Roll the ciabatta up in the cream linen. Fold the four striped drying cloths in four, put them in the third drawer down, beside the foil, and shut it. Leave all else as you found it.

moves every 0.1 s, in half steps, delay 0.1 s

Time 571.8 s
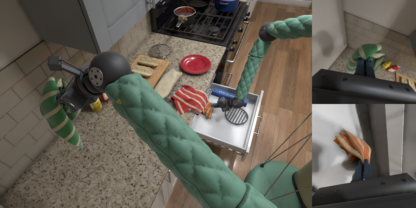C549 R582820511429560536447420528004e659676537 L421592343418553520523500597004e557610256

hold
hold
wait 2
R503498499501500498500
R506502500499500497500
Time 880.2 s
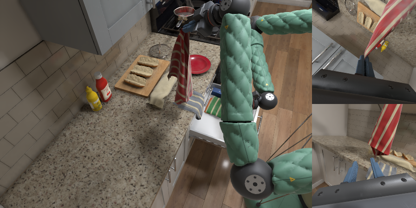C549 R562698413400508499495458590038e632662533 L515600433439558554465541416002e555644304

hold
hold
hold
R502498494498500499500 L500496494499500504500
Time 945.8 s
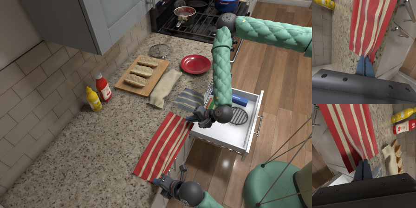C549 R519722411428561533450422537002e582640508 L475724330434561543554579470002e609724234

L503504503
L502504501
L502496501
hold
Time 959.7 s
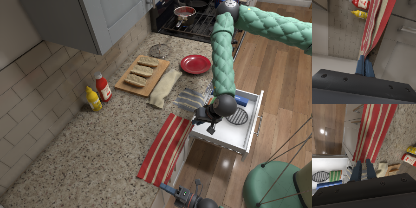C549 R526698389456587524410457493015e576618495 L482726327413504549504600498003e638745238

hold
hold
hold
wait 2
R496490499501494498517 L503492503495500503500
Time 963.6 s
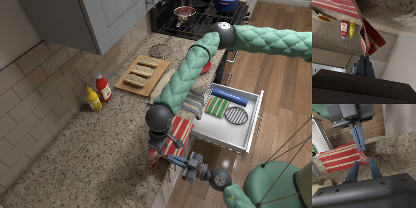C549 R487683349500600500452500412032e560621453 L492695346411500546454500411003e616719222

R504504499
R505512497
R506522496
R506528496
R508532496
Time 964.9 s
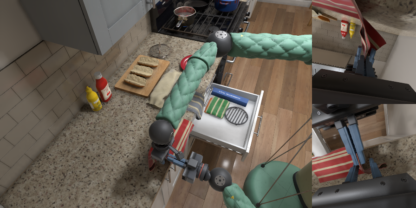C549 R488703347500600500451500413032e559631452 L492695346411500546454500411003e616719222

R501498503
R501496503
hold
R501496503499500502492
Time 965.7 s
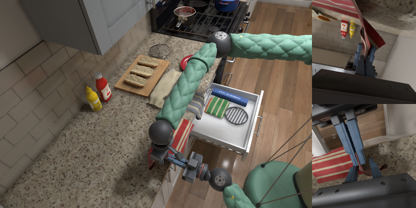C549 R486704348500600500451500413029e559632452 L492695346411500546454500411003e616719223

R482496517498498499500
R480496517
R480496517e497508482
R480496517
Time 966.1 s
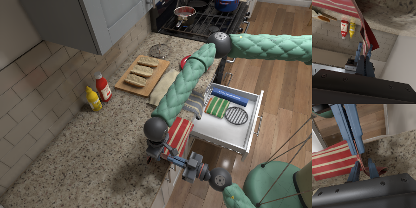C549 R481704352500600499452499412024e559632452 L492695346411500546454500411003e616719222

R482494517
R484496516
R487496513
R493496510
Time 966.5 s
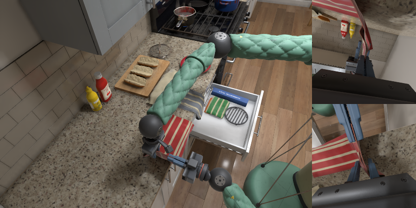C549 R477703355500600499452499412024e559633452 L492695346411500546454500411003e616719222

R498496506
hold
hold
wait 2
R499496504500500500497
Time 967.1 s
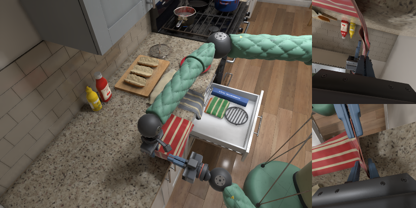C549 R477703355500600499452499412024e559633452 L492695346411500546454500411003e616719222

R494496506
R491494510
R488494511
R486494510502502501500
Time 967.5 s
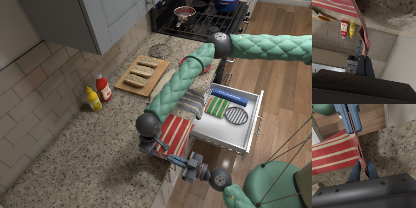C549 R474703356500600499452499412021e559633452 L492695346411500546454500411003e616719222

R486494510
R491494510
R493494508
hold
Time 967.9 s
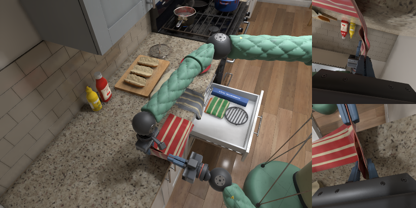C549 R471702358500600500451500413021e559633450 L492695346411500546454500411003e616719222

hold
hold
hold
R501492503
R499488504
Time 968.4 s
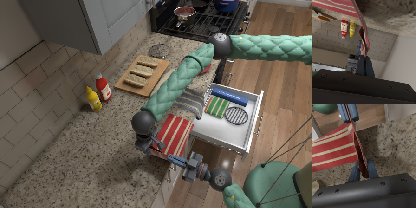C549 R471702358500600500451500413021e559633450 L492695346411500546454500411003e616719222

R497486503
R497486503
hold
hold
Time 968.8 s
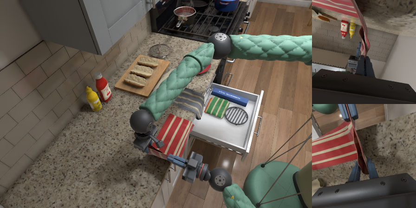C549 R470700358500600500451500413021e559632450 L492695346411500546454500411003e616719222

hold
R504496501499500502490
R504496501500500500490e497508478
R503496503500500500490e497506478
R501496503500500500493
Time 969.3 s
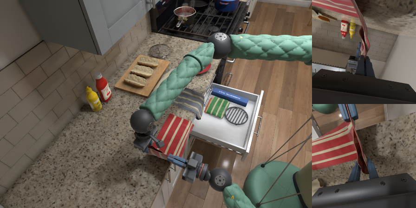C549 R470700358500600500451500413011e559631450 L492694346411500546454500411003e616719223

R501498503498500499495
R502496501498500499495
hold
R503496503
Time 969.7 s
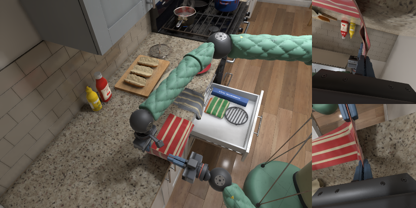C549 R470700358500600500451500413003e559632450 L492695346411500546454500411003e616719223

hold
hold
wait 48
R506494508499500502500 L508496509497500503500
R511490518497500503500 L511494518494500504500
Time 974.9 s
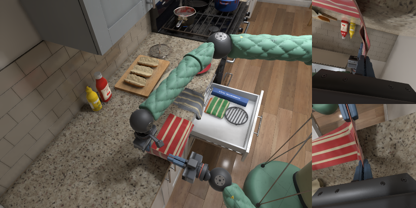C549 R470700359500600500451499413003e559631451 L492695346411500546454499411003e616719223

R516486530494500504500 L516492528492500504500
R519486538492500504500 L521492538490500505500e484510522
R523486541490498505500 L523492545487500508500e483512526
R524488543490498505500 L525494546485500508500e481510527
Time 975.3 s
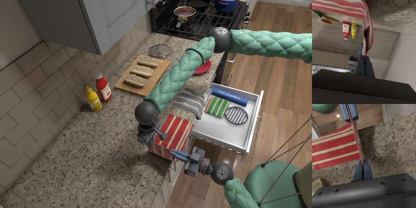C549 R474698366496600494452493413003e562631463 L496694354411499546454491411003e613721226

R522490543490500505500 L526494544485500508500e479508525
R523492541490500505500 L525498546487500506500e479508527
R522492543490500505500 L523498545487500508500
R523494545492500506500e520510550 L523496545485500508500
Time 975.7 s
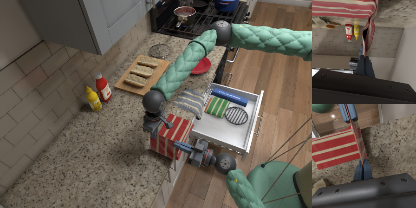C549 R479696376491599486452484414003e566632478 L502693364411499546456477413003e610722231

R524498543492500504500e518512543 L523498545484500510500
R524500543491500503500e518518543 L525500546482500509500
R524502543491500503500e519520544 L524502543482500511500
R523506545490500505500e523526547 L525506546482502511500
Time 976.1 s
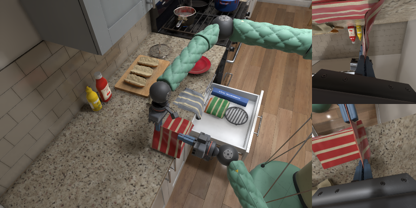C549 R483697384489597481453478415003e572633491 L506694373411499546458465416003e606723236

R523508545490500505500e523526545 L525510546482502511500
R522508543492500506500 L523510545480500508500
R522512543492500504500 L523514545480500508500
R520512542491500503500 L522512543482500511500
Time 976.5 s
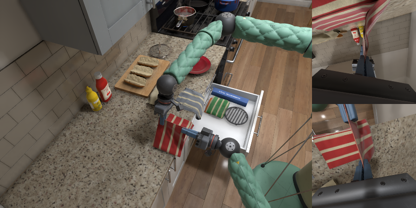C549 R488700394485596475454471416003e579636503 L511697383411499547460450423003e602724242

R519512538490500505500 L521514540482500511500
R520514536492500506500 L523514541479500512500
R519518538490500505500 L521518538477500512500
R518520537490500505500e526524531 L520522536477500514500
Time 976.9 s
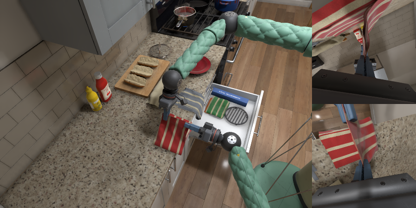C549 R492703402481593468455463419003e587641514 L515701392411498546466436431003e599725247

R518522535490500505500 L519524538477500514500
R517524533490500505500 L520526536475500513500
R517528531490500505500 L519530533475500513500
R516528528492500506500 L517530531477500514500
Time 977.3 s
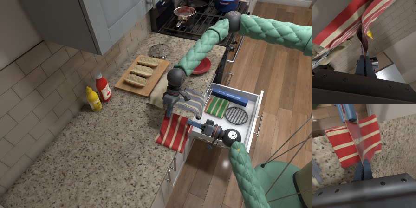C549 R495709410478589461456455422003e595646522 L518707400412497547473421445003e596725253

R515530526492500506500 L516534528477500512500
R514534523490500505500 L515534526477502512500e476488517
R510532520492500506500 L514534523477502512500e465474512
R511532518492500504500 L513532519480500510500e472480514
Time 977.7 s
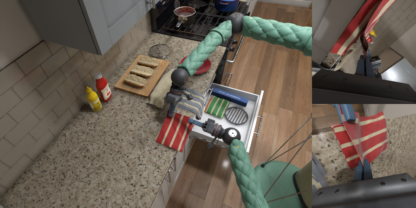C549 R498717416474585455458448425003e602652528 L521716406412497548481411460003e591723256

R508522513 L512524514487500506500e487494515
R508516509497500501500 L510518509492500504500
R506504502
hold
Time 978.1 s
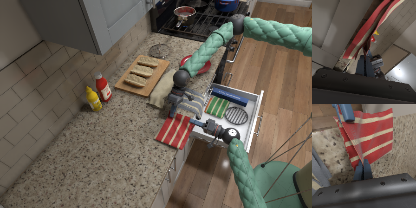C549 R499722418473584453459446427003e605655530 L523720409412497548484407466003e590723258

hold
hold
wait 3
R502496494 L504498495
hold
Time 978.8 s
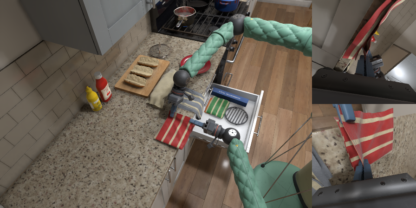C549 R499721418473584453459446427003e605655530 L523720409412497548484407466003e590723258

hold
hold
hold
R503498503 L506498502
R504498506 L507498504
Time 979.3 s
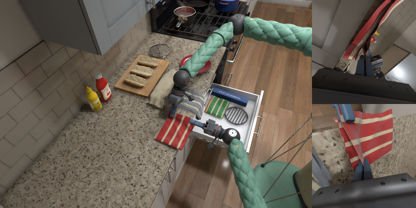C549 R499721418473584453459446427003e605655530 L523720409412497548484407466003e590723258

R505498504
L504498499
hold
hold
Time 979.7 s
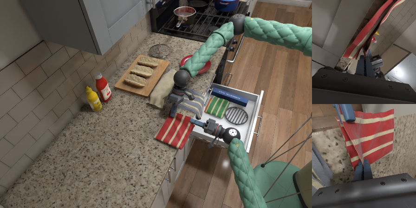C549 R500722419473584453459446427003e605655531 L523720409412497548484407466003e590723258

L503498499499500502511
hold
hold
L503496497
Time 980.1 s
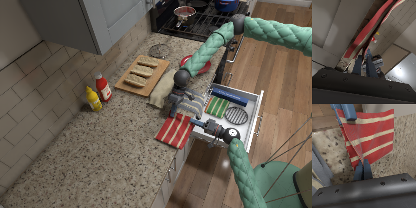C549 R499722419473584453459446427003e605655531 L523720409412497548485407466014e590723259

hold
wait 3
L508496496
L513496494
L520498490
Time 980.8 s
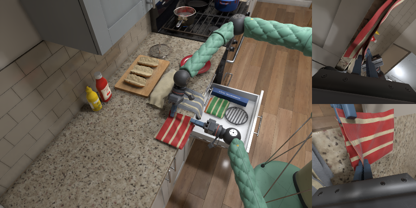C549 R499722419473584453459446427003e605655531 L525720409412497548485407466014e591723258

L524498485
L528498484
L530496484
L528496484
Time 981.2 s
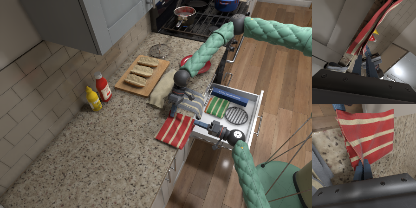C549 R500722419473584453459446427003e605655531 L530720406412497548485407466014e593724255

L526496485
L521498488
L516498490
hold
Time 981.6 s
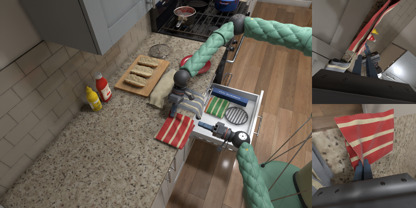C549 R499722419473584453459446427003e605655531 L534720403412497548485407466014e595725252

hold
hold
R503496499500500500510
hold
hold
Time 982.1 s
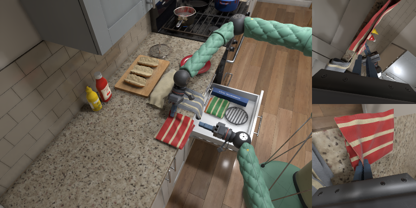C549 R499722419473584453459446427005e605655531 L534720403412497548485407466014e596725252

hold
hold
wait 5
R505492504e495496496 L506496496506500496536
R511488512 L509496492513500494500
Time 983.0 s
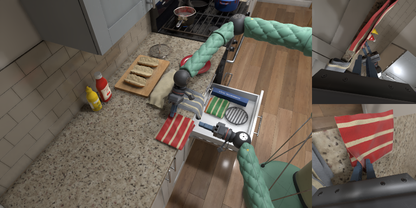C549 R500721420473584453459446427013e606654531 L535720403412497548483409463026e596725252

R513482519 L510498488520500492500
R514478521 L510498488525500487500
R513476517 L506498487528500484500
R512478514 L503498484531500483500
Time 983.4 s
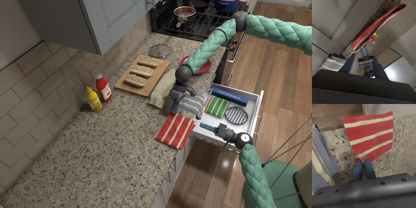C549 R503717424473584453459446427013e610652535 L536721401412498547474419447050e601729250

R510480509 L501498484530500484500
R506480506 L499498483530500484500
R507478504 L497498482531500483500
R509478505 L497496482533500483500
